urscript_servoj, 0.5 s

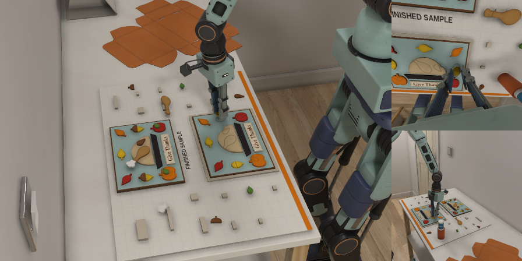R joints -5 46 -19 116 22 28 -49, 416 -92 54, -11 -3 -99, 33 -94 -1, 22. Torso joints 439. Base. Camera 711 1060 1018, -14 -74 -66, -98 20 -1
servoj([-0.0808, 0.7987, -0.3245, 2.0252, 0.3907, 0.4854, -0.8626])
rq_move(214)
set_torso([0.439])
set_base([0.000, 0.000, 0.0000])

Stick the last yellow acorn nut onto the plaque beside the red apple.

servoj([-0.0620, 0.8419, -0.3010, 2.0085, 0.3975, 0.4547, -0.8741])
rq_move(228)
